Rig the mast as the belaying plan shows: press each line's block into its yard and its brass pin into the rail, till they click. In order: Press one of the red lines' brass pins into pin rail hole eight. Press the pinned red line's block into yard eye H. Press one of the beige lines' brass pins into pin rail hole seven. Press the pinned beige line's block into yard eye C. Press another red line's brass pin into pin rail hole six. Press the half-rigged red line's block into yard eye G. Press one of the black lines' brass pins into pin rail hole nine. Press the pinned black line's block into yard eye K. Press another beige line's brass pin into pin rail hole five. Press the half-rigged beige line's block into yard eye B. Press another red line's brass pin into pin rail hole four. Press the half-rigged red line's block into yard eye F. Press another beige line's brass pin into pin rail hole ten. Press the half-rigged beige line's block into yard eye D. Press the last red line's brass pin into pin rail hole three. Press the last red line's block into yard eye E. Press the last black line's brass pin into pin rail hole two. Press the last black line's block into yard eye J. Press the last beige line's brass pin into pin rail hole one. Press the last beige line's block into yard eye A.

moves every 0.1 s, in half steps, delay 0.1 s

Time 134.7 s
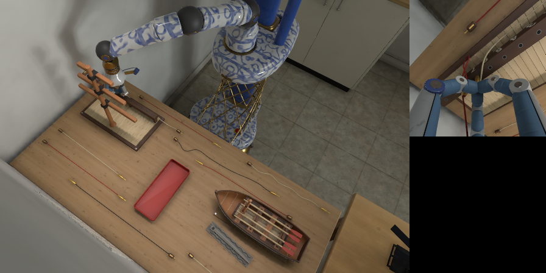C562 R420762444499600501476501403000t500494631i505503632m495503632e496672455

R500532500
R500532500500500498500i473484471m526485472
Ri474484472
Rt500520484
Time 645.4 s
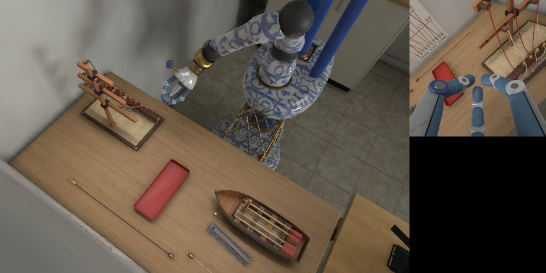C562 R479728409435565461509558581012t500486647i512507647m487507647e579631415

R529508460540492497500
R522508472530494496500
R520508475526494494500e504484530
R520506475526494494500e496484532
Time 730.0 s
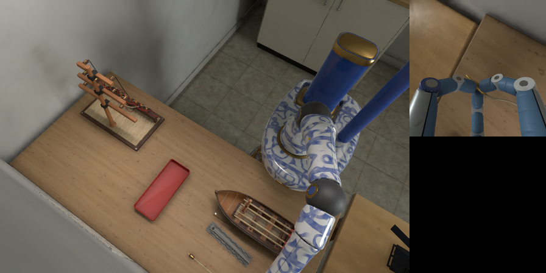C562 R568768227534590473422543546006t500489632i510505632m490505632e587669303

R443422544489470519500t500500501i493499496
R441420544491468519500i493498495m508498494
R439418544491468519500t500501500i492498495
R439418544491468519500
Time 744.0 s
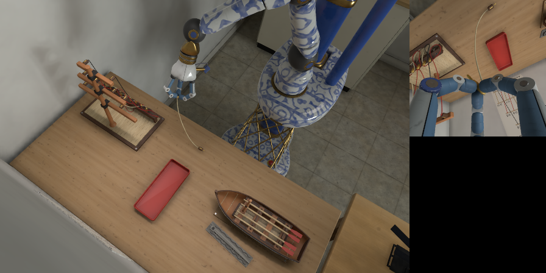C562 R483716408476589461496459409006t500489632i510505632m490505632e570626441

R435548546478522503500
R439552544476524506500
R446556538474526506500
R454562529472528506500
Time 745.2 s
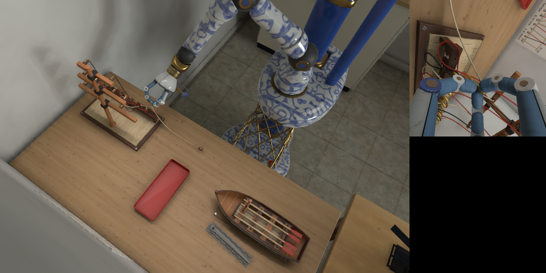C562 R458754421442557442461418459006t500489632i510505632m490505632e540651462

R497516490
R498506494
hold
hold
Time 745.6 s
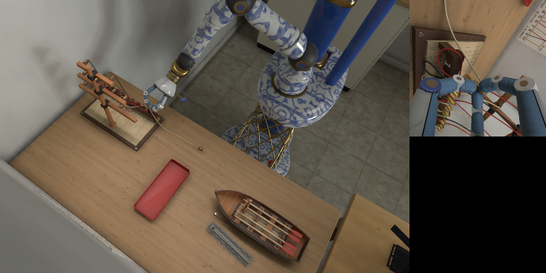C562 R457756420441556441461417460006t500489632i510505632m490505632e538653461

R502500500
Ri490498493m510498493
R500504500502502498500t500501500i489497492m511497492
R500510500504502496500
R502516500506502496500
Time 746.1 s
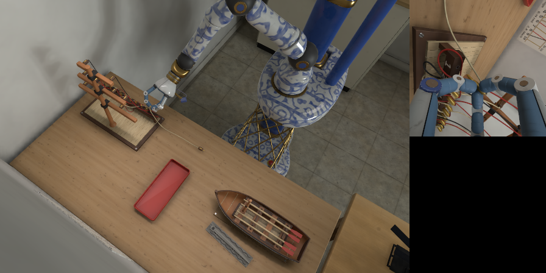C562 R457758420442557443460418459006t500489632i510505632m490505632e538653460

R504520500506502496500
R504520500
R502518500502500498500
R500514502502500498500
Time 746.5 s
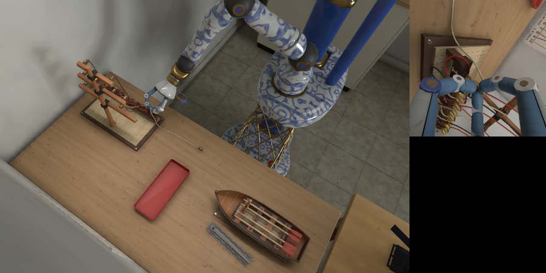C562 R458762420443560445458420457006t500489632i510505632m490505632e537655459

R500512502
R500510500
R500510500
hold
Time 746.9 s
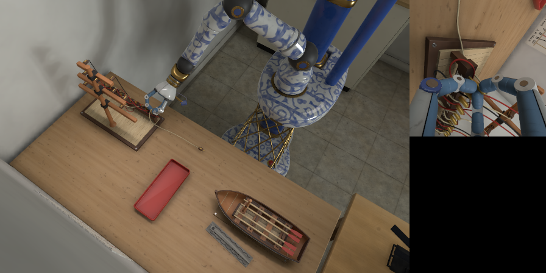C562 R458764420443561445457421456006t500490631i510506632m490505632e536656459

hold
hold
Rt500499501i492498495m508498495
hold
Ri491498494m508498494
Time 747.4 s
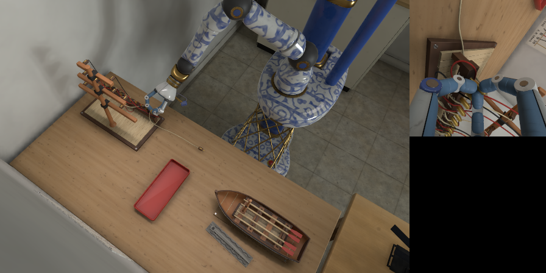C562 R458764420443561445457421456006t500490632i510505632m490505632e536656459

Rm509498494
hold
Rm508498494
hold
Ri492498495m507498495
Ri497499498m503499498
Ri501500500m500501500
Rt500499500i501501500m499501500
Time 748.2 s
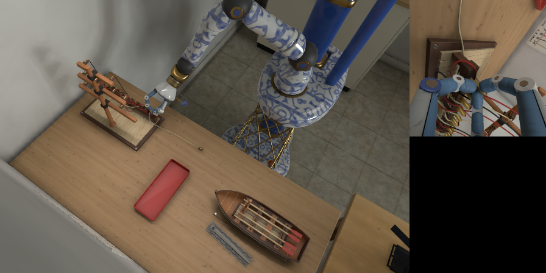C562 R458764420443561445457421456007t500489632i510505632m490505632e536656459

Rt500498500i502501500m498501500
Rt500497500i502502500m498501500
Rt500496500i503502500m497502500
hold
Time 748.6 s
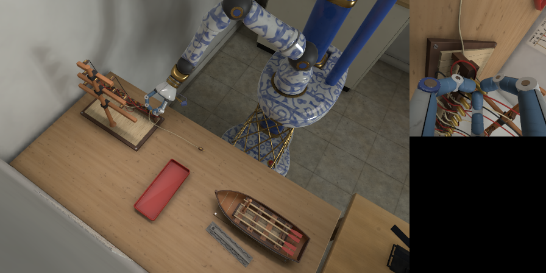C562 R458764420443561445457421456012t500487632i513507632m488506632e536656459

Rt500497500m498502500
hold
hold
R500494500
R500488500e507492508
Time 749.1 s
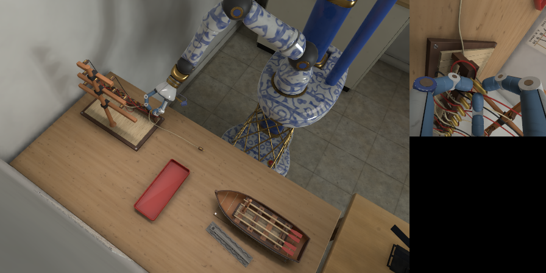C562 R458764420443561445457421456018t500483632i515508632m486508632e536656459

R500478500502500500500
R500470500504498498500
R502470496514494493500
R500476494525488488500
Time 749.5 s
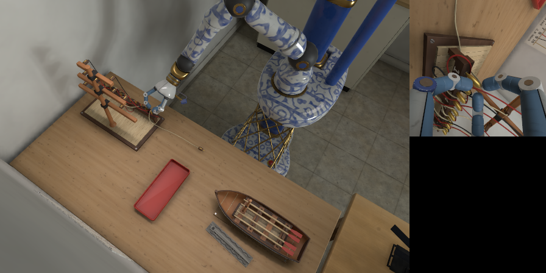C562 R458759420444563446457422454018t500483632i515508632m486508632e539652459

R498480494537482484500
R496486494545480479500
R494488494546478475500
R496488494548476473500
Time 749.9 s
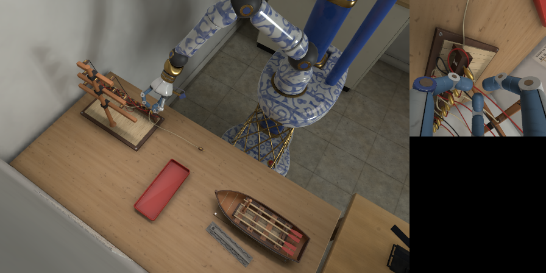C562 R458756419459582459456443430018t500483632i515508632m486508632e542648443

R496492496546474471500
R496494496544474471500t500502500i499500500m501499500
R498500496542474469500t500505500i496498500m504498500e477564429
R498506496538474469500t500505500
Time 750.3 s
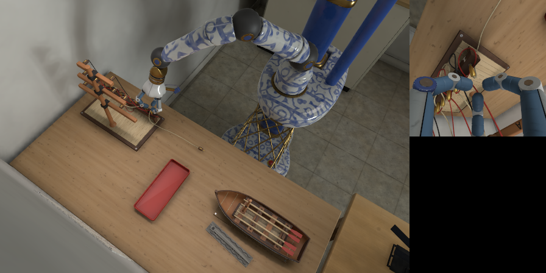C562 R457754420483597483463477410016t500484632i514508632m486508632e539657425

R500508496528478474500t500505500i496498500m504498500
R500506500521484481500t500504500i496498500m504498500
R502502500511492489500t500504500i496498500m504498500
Rt500504500i496498500m504497500
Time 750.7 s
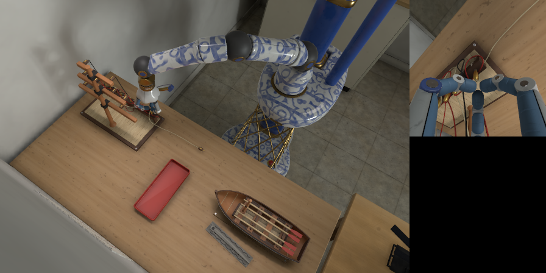C562 R457756420500600500475501403005t500490632i509505632m491506632e535668421

R500500500t500505500i496498500m504497500
Rt500505500i496498500m504497500
Rt500506500i495497500m505497500
R500500500t500504499i496498499m504498499
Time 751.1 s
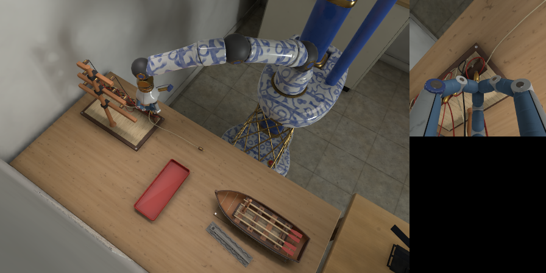C562 R457756420501600501475501403000t500493634i507505634m493504634e534668421

R500508502500498500500t500504497i496497497m505497496
R498516504500498502500t500503497m504497497
R496522504500498502500t500506496i494496495m506495495
R498524504t500512491i486491488m514491488
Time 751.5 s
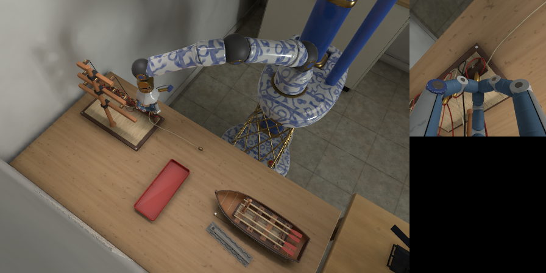C562 R457758420500600501476501403000t500494635i507504635m493505635e534669421

R500524502t500520483i477486476m524486475
R500524500t500524476i471482464m529483464
R500528500500500500500t500523478i472483466
R502528500
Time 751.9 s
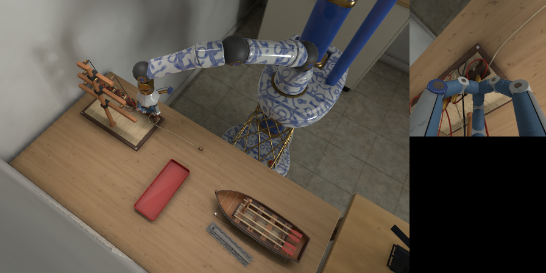C562 R457762420500600501476501403000t500496633i505504633m495504634e533671421

R504532500t500522479i473483467m528483466
R502536500500500498500i473483468
R502538500t500522480i473483469m528483467
hold
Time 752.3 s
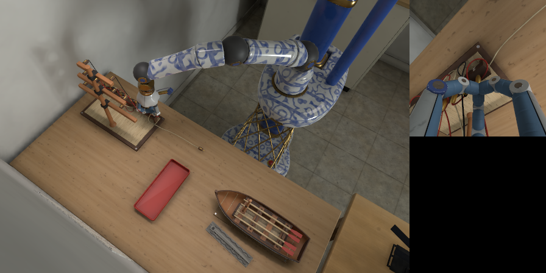C562 R457762420499600501476500403000t500496632i505504632m495504633e533671422

hold
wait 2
R504534500t500521482i474484472m527483470
R504530500t500511490i483489484m518489483
R504522500t500497498i498498496m502498495
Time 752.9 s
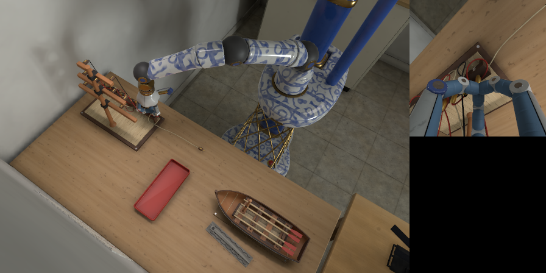C562 R457762420499600501476500403000t500496632i505504632m494504633e533671422

R504514502t500490501i507503501m494503500
R504498502t500490502i508504502m493504501
R502480502t500490504i508504504m494503502
R500464502m497501501
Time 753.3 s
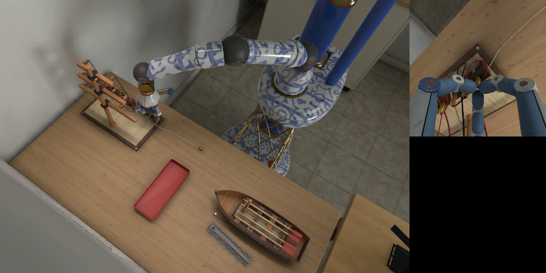C562 R457761420500600501476501403012t500485632i512507632m488507632e534670422

R504456506t500500501i501500500
R511460515t500502500
R520462529t500502499
R531464546t500501499i499500500e525450508
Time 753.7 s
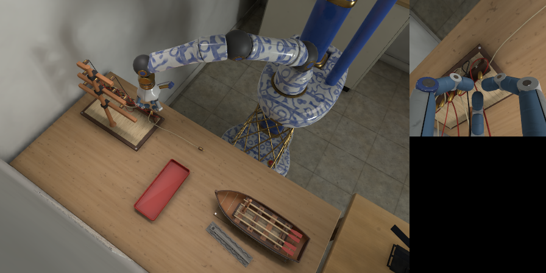C562 R459753424500600501476501403013t500485633i513507632m487507633e537663423

R538470558e527448510
R538476560
R536480554
R527486542
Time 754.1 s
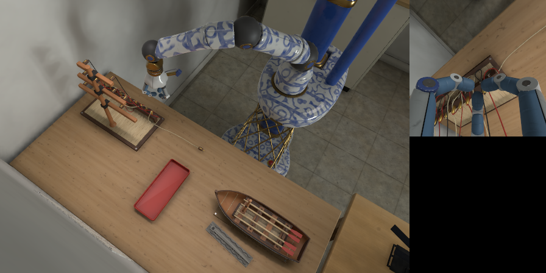C562 R467747435500600500476500403013t500486632i512507632m487507633e542653426

R518492527
R509496511
hold
hold
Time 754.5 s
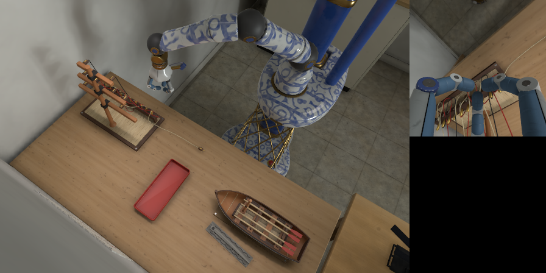C562 R470746439500600501476501403013t500486632i512507632m487507633e543650428

hold
Rt500498502i502501502m498501502
Rt500483512i514508512m486509512
Rt500459517i536521517m464521517
Rt500447512i546526512m454527512
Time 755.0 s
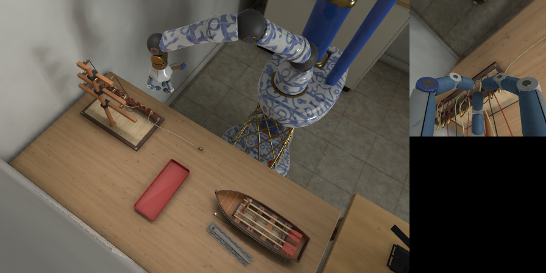C562 R469746439500600501476501403033t500475641i521512641m479512641e543650427

Rt500452501i541523502m460523502
Rt500471497i527515497m473515497
Rm487508497
hold
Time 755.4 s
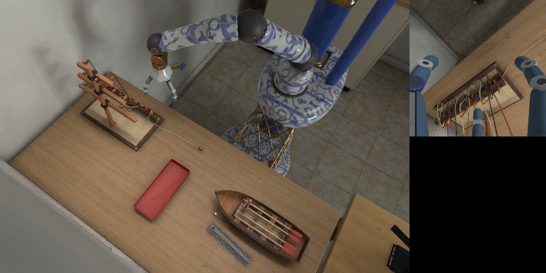C562 R469746439500600501476501403137t500422648i566537648m435538648e543650427

hold
R502502498500504500500t500507500i495498500m504497500
R504502494498508498500t500512500i490495500m509494500
R509504487498516496500t500511499i491495499m509495499
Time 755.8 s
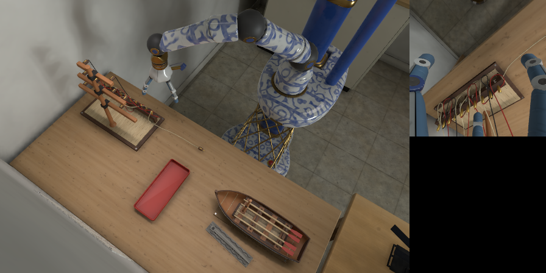C562 R470746438501600500474500404135t500425647i565538648m435538648e543650427

R513508483496522494500t500509499i492495499m508495499
R517510477495528492500t500506499i491495499m509495499
R516512475495532490500t500505500i490494500m510494500
R518512471495534488500t500505500i489494500m510494500
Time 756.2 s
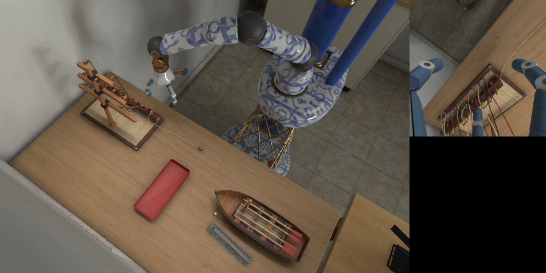C562 R473748434505600497455500411110t500435646i554531646m446531647e543651425

R518512471497536488500t500507500i489494500m510494500
R518512473497536488500t500508500i490494500m510494500
R518512473497534488500t500508500i490494500m510494500
R518512473497534488500t500508500i490494500m510494500
